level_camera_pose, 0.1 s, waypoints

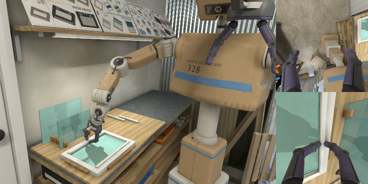R -253 558 911, -36 91 23, -78 -42 47, 6, tips 0 -11 144, 0 12 146. L 248 43 441, 0 100 0, -70 0 72, 126, tips 0 75 146, 0 -74 147. Base. Camera 607, 1 28 96, 100 -4 0
R437639478464591523422458547006t500500500i500500500 L562511360500600500430500572126t500500500i500500500 B500500500

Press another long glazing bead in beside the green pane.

R437642478465591523422458546000t500513494i500479490
